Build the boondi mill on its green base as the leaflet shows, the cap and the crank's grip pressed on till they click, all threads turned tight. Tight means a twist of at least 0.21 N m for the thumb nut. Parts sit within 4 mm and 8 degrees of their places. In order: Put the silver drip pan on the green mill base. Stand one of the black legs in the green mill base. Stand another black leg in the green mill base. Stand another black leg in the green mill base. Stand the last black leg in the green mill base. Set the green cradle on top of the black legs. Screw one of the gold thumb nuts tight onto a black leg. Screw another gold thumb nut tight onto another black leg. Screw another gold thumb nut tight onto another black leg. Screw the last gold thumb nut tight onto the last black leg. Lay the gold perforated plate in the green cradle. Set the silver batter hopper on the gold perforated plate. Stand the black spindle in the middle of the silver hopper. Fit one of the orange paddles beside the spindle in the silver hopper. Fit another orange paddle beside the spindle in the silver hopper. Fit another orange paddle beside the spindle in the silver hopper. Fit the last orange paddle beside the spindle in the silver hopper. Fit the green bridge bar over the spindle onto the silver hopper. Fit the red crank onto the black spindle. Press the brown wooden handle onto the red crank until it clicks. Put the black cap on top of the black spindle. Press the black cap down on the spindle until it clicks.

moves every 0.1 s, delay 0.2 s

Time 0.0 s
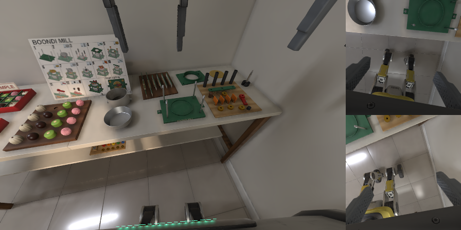C549 R573517313500600500600500506110e611479254 L488522321500600500600500507110e427478285

hold
B502500496
B507500485
B515500470
R501501501 B522499455
R501501501 B527498443
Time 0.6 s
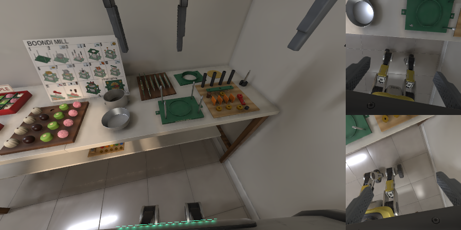C549 R573517313500600500600500506110e612479254 L488522321500600500600500507110e427479285

R502500500 L502500501 B531498435
L502500500 B533498430
B534498428
B534498429
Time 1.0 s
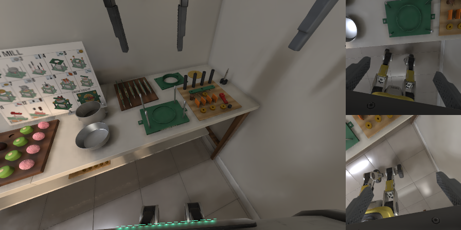C549 R573517312500600500600500506110e612479254 L489522321500600500600500507110e427478285

B531498434
B527498443
B522499454
R499500499 B515500467
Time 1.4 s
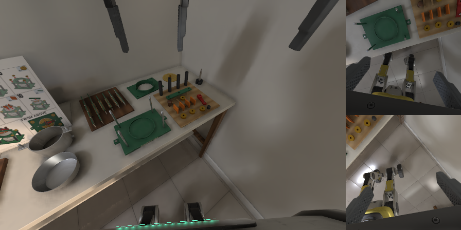C549 R573517313500600500600500506110e612479254 L489522321500600500600500507110e427478285

B508500483
R498499499 L498499499 B503500498
R499499500 B501500512
L499500500 B502500525
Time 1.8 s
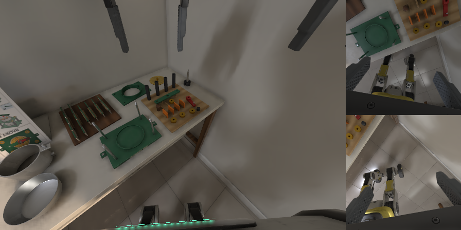C549 R573517313500600500600500506110e611479254 L488522321500600500600500507110e427479285

L499500500 B505500538
R499501501 B507500549
B509500558
L499500500 B510501566
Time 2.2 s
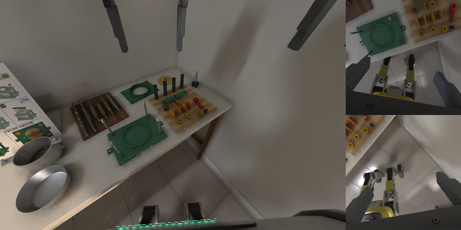C549 R573518313500600500600500506110e611479254 L488522321500600500600500507110e427478285

B510501572
R499499501 B510501575
B510500576
R500500500 B510500575
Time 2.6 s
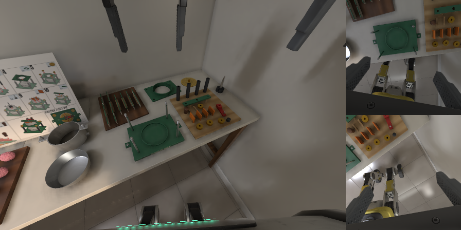C549 R572517313500600500600500506110e611479254 L488522321500600500600500507110e427479285

B510501572
B509501565
B508501557
R501500499 B507500548
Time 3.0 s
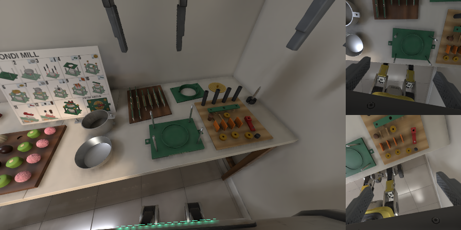C549 R572518313500600500600500506110e611479254 L488522321500600500600500507110e427479285

B505500537
R501500499 B503500524
B501500510
L501500499
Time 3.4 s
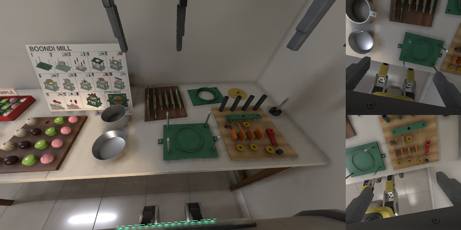C549 R573518313500600500600500506110e611479254 L488522321500600500600500507110e427479285

L502500500
R501500500
hold
hold
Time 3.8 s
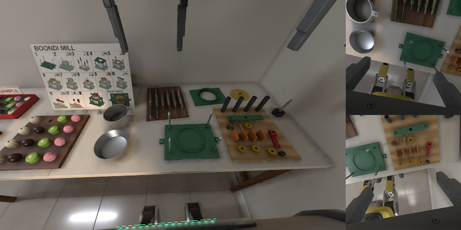C549 R573517313500600500600500506110e611479254 L488522321500600500600500507110e427479285

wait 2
R501500500
R504500499500502500500
R508499499501503500500
R511499498501504500500e503501492
R514499497501506500500e503500489
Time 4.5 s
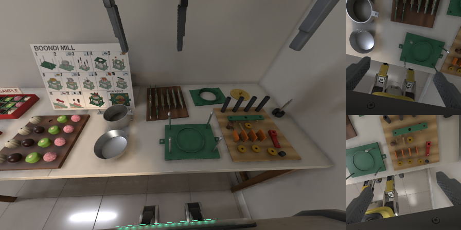C549 R575517312500600501600500504110e612480253 L488522321500600500600500507110e427479285

R517499496502507499500e504502487
R520499495502508499500e506504486
R522500494502508500500e507506485
R524501493502509501500e508507483
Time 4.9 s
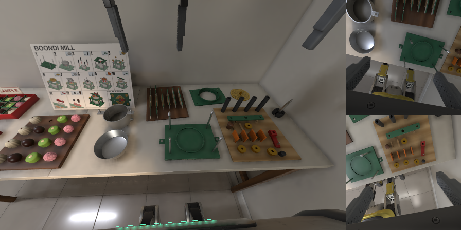C549 R582517311501600503600499494110e614481248 L488522321500600500600500507110e427479285

R526502492502510501500e508509482
R527504491502511501500e508511482
R527506490501511501500e509513482
R527508489501511502500e509514482
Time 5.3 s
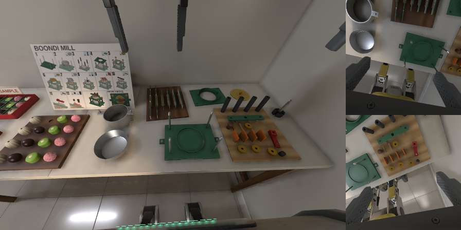C549 R593518308499600506598502479110e618485240 L488522321500600500600500507110e427479285

R526510489501511503500e509516482
R525513489501511503500e509519484
R523515490500510504500e509521486
R520517491500510504500e509522488
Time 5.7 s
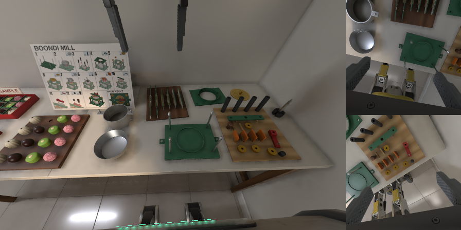C549 R604522303496600508593507463110e622492233 L488522321500600500600500507110e427479285

R517519492499509504500e509523490
R514521493499507504500e508524493
R511522495499506505500e507525496
R507523498498506504500e507525499
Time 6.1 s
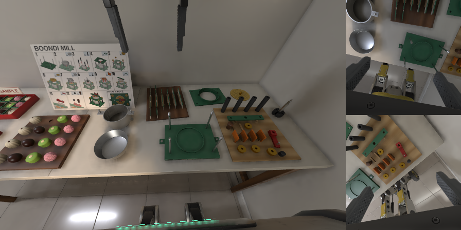C549 R612531299490599509587513452110e626503228 L488522321500600500600500507110e427479285

R504523500498505504500e506524503
R501522502498503503500e505522505
R499520504498502503500e505523508
R496519506498501502500e504520511
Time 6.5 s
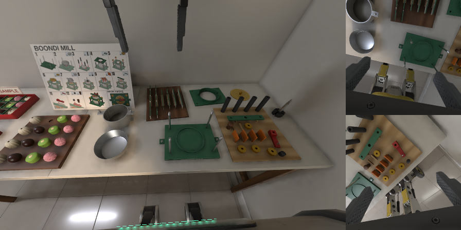C549 R614540299484599507582517445110e629513229 L488522321500600500600500507110e427479285

R494518508498500501500e503517512
R493516509498499500500e502513513
R493512509498499499500e502511515
R492510509498499498500e501510515
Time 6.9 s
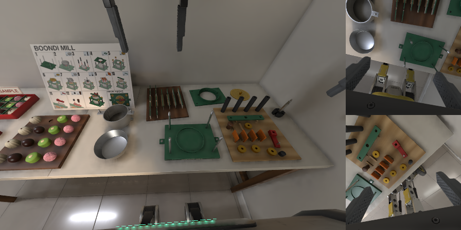C549 R612548302482598504581517444110e630520234 L488521321500600500600500507110e427478285

R492508510499499498500e500508515 Le501501501
R493507510499499497500e501505514
R493505509499498497500e501501514
R493504508499498496500e499501512
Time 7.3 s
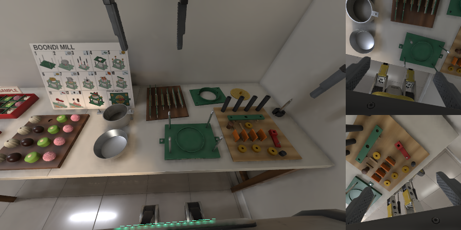C549 R608551307486599502583513445110e630523240 L488521321500600500600500507110e427479285

R495502508499499496500
R496501507500499496500
R497500507500499496500
R497499505500499496500
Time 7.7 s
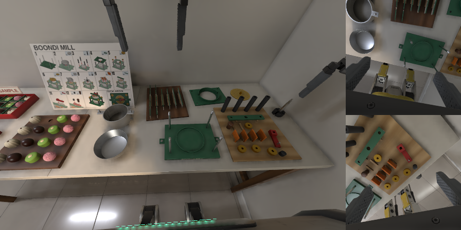C549 R606552310492600500585507447110e630524245 L488521321500600500600500507110e427479285

R498499505500500496500e499496508
R499499504500500496500e499497506
R499499503e499499505
R499499502500500498500e499500504
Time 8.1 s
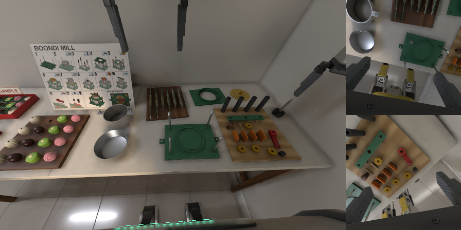C549 R605553312498600500585502448110e629524249 L488522321500600500600500507110e427479285

R500499502e499499503
R500500501500500499500e499499502
Re499500501
Re499500500
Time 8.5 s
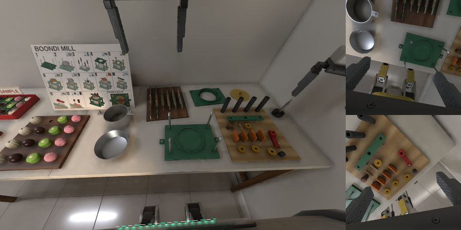C549 R605553313500600500585500448110e629524250 L488522321500600500600500507110e427479285

Re500499500
hold
L500499500
L498495500
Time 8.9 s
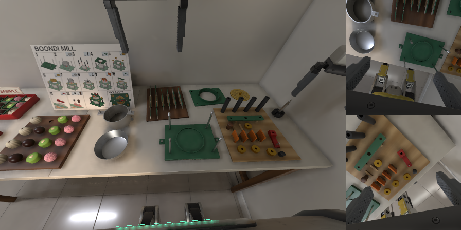C549 R605553313500600500585500448110e629524250 L488522321500600500600500507110e427479285

L496493499500500499460
L489502496500500498460
L482516494500500497460
L473530492500500496460
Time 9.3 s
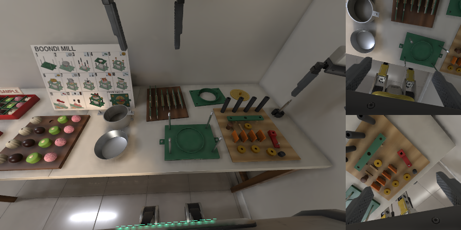C549 R605553313500600500585500448110e629524250 L486521320501600500600499507074e424479284

L466540490501500495463
L463544488501500494500e451523485
L463545487500499494500e453525482
L463545488500499495500e456529480
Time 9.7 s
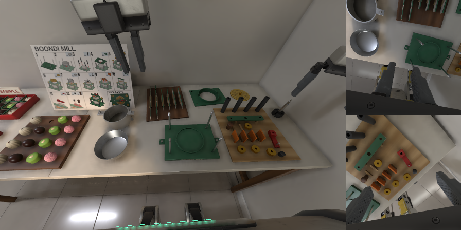C549 R605553313500600500585500448110e629524250 L473537316509600501599491507028e405487280

R500500500 L462546488500500495500e459532477
L462545488500500494500e461533472
L463544488500500494500
L463545488501500495500
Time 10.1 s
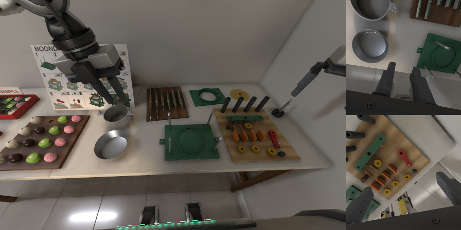C549 R605553313500600500585500448110e629524250 L456557311517598501598483507028e387501270

L463545488501500495500
L462545488500500494500
L463544488500500495500
L467540489500500496500
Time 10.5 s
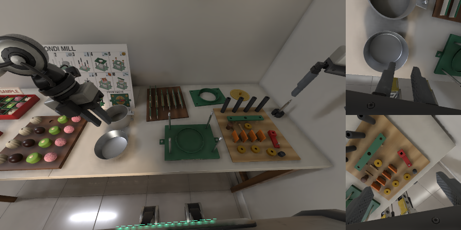C549 R605553313500600500585500448110e629524250 L440577305526596502596474507028e375516254

L472533491500499496500
L480523494500499497500
L488514497
L495506499
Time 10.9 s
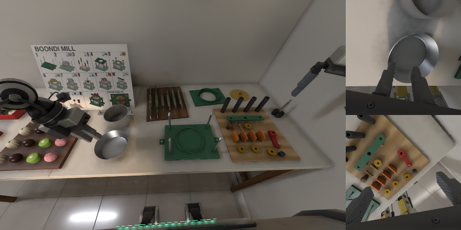C549 R605553313500600500585500448110e629524250 L428591301532595502594468508028e371524241

L499502500500500500500
L500500500
hold
L499500500
L496504500
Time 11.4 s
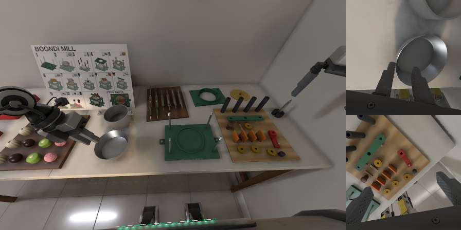C549 R605553313500600500585500448110e629524250 L427593301533595502594467508028e371524241

L494510501
L497517501
L502521500
L504519500
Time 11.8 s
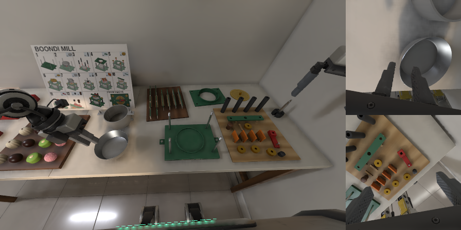C549 R605553313500600500585500448110e629524250 L425597301533595502594467508028e371525241

L503513501
L502507501e502498505
L502504500500500500472e501498503
Le500499501
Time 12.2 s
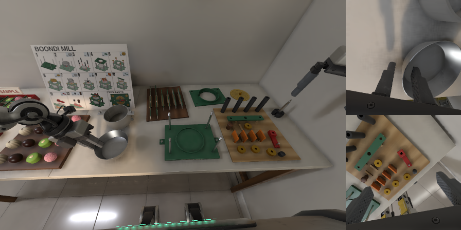C549 R605553313500600500585500448110e629524250 L427603301532595502594467508028e371525244

hold
hold
L500499500
L500492500
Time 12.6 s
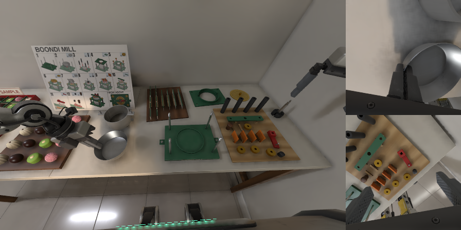C549 R605554313500600500585500448110e629524250 L427604301532595502594467508003e371526244

L500481500
L501464500
L504450501
L516445502
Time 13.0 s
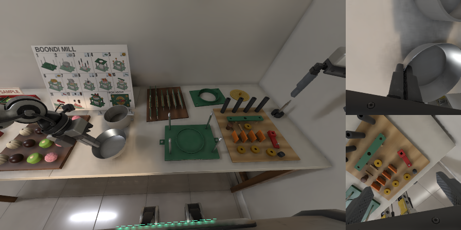C549 R605553313500600500585500448110e629524250 L427596301532595502594468508003e371525242

L530449502500499500500e504484515
L545463503500498500500e509479531
L556476504500497500500e514476542
L562485504500497499500e521475549
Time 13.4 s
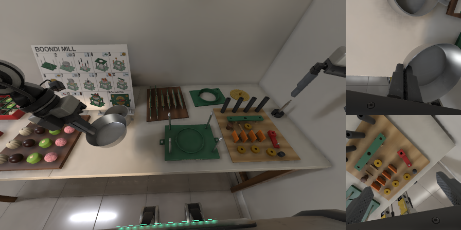C549 R605553313500600500585500448110e629524250 L439574302532595503594468509003e373518248

L563488504500497499500e528475551
L564490505500496499500e535477552
L564490505500496499500e541477549
L564490505500497498500e547478545
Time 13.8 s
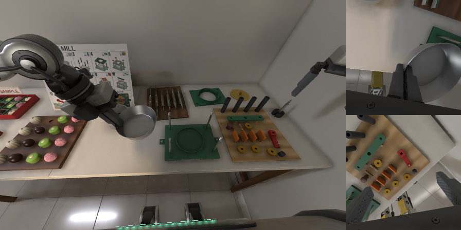C549 R605553313500600500585500448110e629524250 L466569304531595505594469514003e385507270

L564492505500497498500e551481540
L561502505500497499500
L554515504501497499500
L539534503
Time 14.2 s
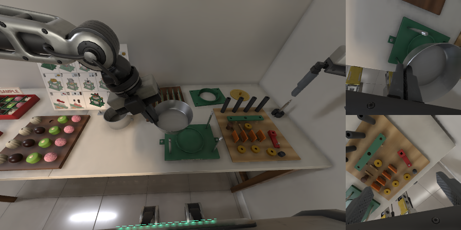C549 R605553313500600500585500448110e629524250 L492566306531595506593469519003e407498288

L522550503e528520520
L509555502500499499500e516523515
L502549501
L500536501500500499500
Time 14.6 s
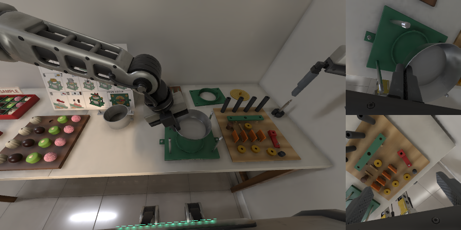C549 R605553313500600500585500448110e629524250 L504585307531595507593468521003e420505297

L500522501
L500510501
hold
hold
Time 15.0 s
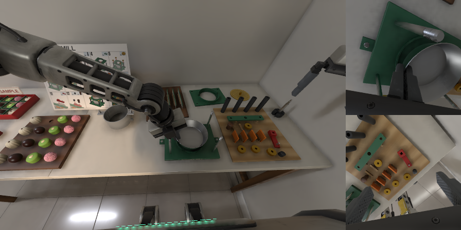C549 R605553313500600500585500448110e629524250 L504596307532595507592468521003e422511299

hold
L500501501499500501500
L500502501
L500504501499500501500
L500506501
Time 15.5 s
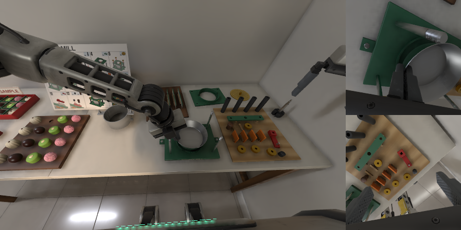C549 R605553313500600500585500448110e629524250 L504596307531595506593469521003e422512300

L500507500
L500506500
L500506500
L500506500
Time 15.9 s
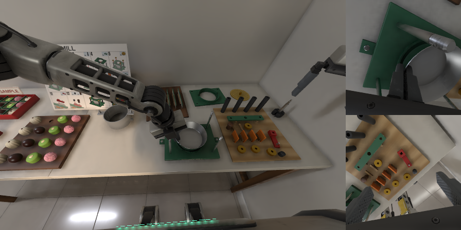C549 R605553313500600500585500448110e629524250 L504599308530595506593469521003e423513300

hold
hold
hold
L500500500500500500519
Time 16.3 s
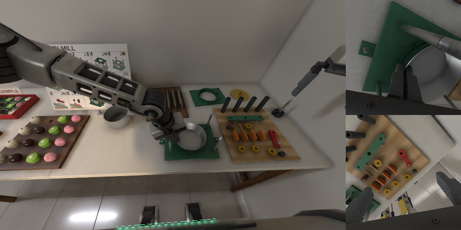C549 R605553313500600500585500448110e629524250 L504600308530595506593469521003e423514301

hold
hold
hold
R498499502 L499496500
R495497504 L496488499
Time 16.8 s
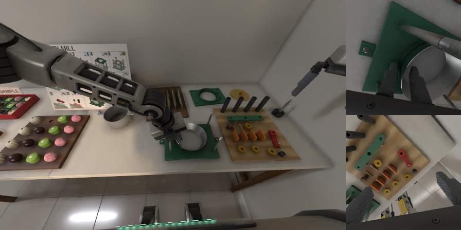C549 R605553313500600500585500448110e629524250 L504600308530595506593469521022e423514301

R487500511500500500460 L492481499
R477510521500501500460 L489475499499499501500
R469519529500501500460 L478474499498497502500e481481488
R466522533500502500468 L461476498497494504500e469480481
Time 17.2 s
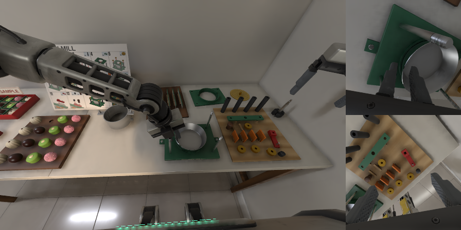C549 R599554318500600500585500447070e628524257 L501593307530595505593470522022e419510298

R464523534 L447476497497492506500e458481473
R463523534501502500500 L441476496497491506500e456485467
R463523534 L440475496496490507500
R463522533501501500500 L440475496496490507500
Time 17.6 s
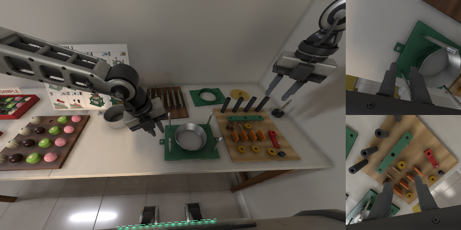C549 R584564332500600500583500445038e621526273 L481582306523597505592477533022e403502287

R464522533500502500500 L439475496497490507500
R466521532 L439475495497490507500e465499455
R473517526501501500500 L439475496497490507500e471501456
R482512517501501500500 L439475496498490508500
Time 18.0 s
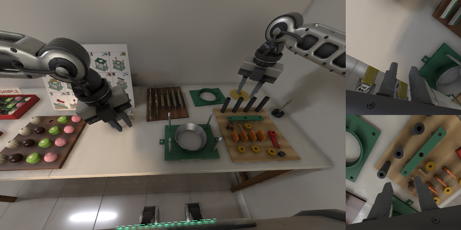C549 R568574346500600499582500443038e609529289 L455571304513599503587487547022e386501268

R490506509 L442476496498490508500
R496502504 L449479497498491506500
L460483498499493505500
L473489499499496504500
